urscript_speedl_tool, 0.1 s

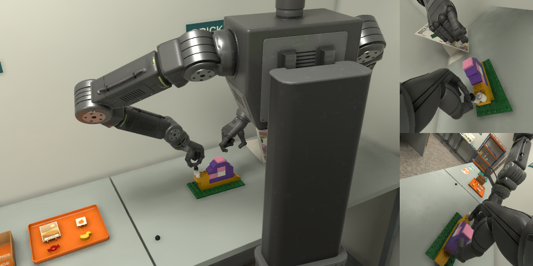R 93 665 1139, 0 100 0, -90 0 -44, 28, tips 13 12 90, 13 67 91, 5 37 62, -8 34 55, -18 33 49. L -38 720 1132, -1 100 0, -72 -1 -70, 0, tips 14 -33 91, 16 -42 91, 5 -37 61, -8 -34 55, -18 -33 49. Base. Camera 817, -2 46 89, 100 3 0

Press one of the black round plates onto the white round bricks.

speedl(in_tool([0.000, 0.000, 0.000, 0.00, 0.00, 0.00]), a=5) # right
rq_move(166) # right
set_thumb([0.000, 0.000, 0.000]) # right
set_index([0.000, 0.000, 0.000]) # right
set_middle([0.000, 0.000, 0.000]) # right
set_ring([0.000, 0.000, 0.000]) # right
set_little([0.000, 0.000, 0.000]) # right
speedl(in_tool([0.008, 0.003, 0.025, 0.00, 0.00, 0.00]), a=5) # left
rq_move(255) # left
set_thumb([0.000, 0.000, 0.000]) # left
set_index([0.000, 0.000, 0.000]) # left
set_middle([0.000, -0.001, -0.016]) # left
set_ring([0.000, 0.000, 0.000]) # left
set_little([0.000, 0.000, 0.000]) # left
set_base([0.000, 0.000, 0.00])
